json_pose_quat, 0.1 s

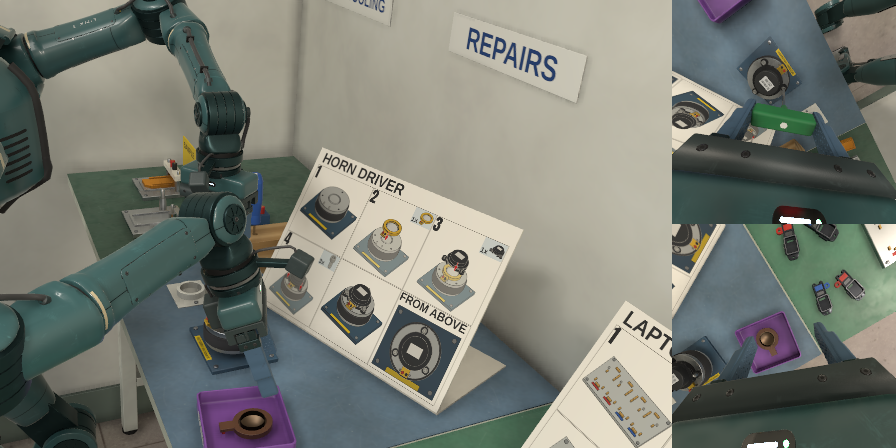R 442 -335 148, 33 -9 -94, -15 -99 4, 80. L 408 -49 178, 0 0 -100, -78 63 0, 75. Base. Camera 293 -1089 707, 25 87 -42, 97 -24 9
{"right": {"position": [0.442, -0.335, 0.148], "rotation": [0.035, 0.982, -0.069, 0.172], "gripper": 0.080}, "left": {"position": [0.408, -0.049, 0.178], "rotation": [0.001, -0.433, 0.902, 0.000], "gripper": 0.075}, "base": [0.000, 0.000, 0.000]}

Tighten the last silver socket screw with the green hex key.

{"right": {"position": [0.442, -0.335, 0.147]}, "left": {"position": [0.409, -0.048, 0.174], "rotation": [-0.003, -0.432, 0.902, 0.000], "gripper": 0.066}}
